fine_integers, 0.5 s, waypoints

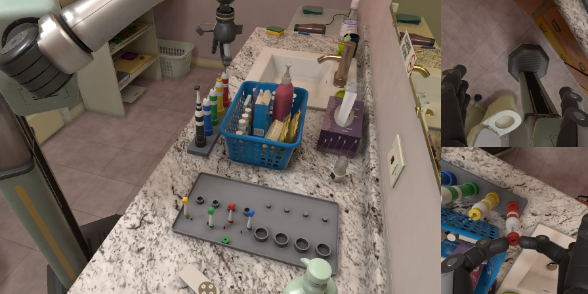R 605 4 195, 0 2 -100, 24 97 2, 11, tips 0 -16 128, 23 94 137, 0 13 131, -23 87 141. L 301 207 345, 0 0 -100, 0 -100 0, 126, tips 0 76 145, 23 -74 147, 0 -74 147, -23 -74 147. Base. Camera 161 -924 670, 32 70 -64, 91 -42 0
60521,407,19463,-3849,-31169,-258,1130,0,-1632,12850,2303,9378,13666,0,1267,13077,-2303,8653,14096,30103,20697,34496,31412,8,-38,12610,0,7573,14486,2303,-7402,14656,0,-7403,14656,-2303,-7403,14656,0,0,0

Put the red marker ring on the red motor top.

60561,194,19204,-3848,-31170,-256,0,0,-1475,12751,2303,9432,13613,0,923,12897,-2303,8698,14056,30072,20740,34495,31419,8,-21,12610,0,7573,14486,2303,-7403,14656,0,-7403,14656,-2303,-7403,14656,-5,4,-1
